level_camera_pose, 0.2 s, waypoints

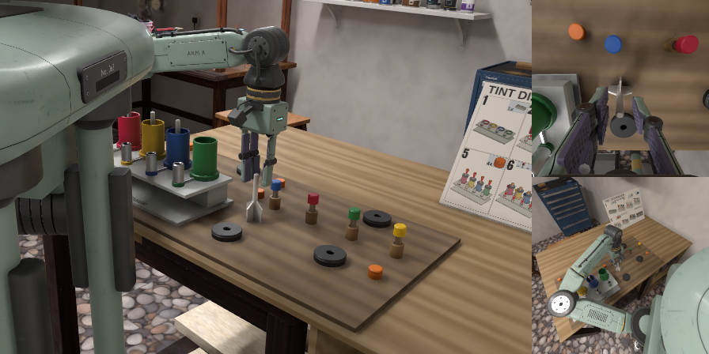R 9 391 1014, 0 100 0, 77 0 -64, 30. Base. Camera 498, 2 36 93, 100 -6 0
R502598503500600500577500436030 B500500500

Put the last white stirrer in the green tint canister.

R502598503500600500577500436007
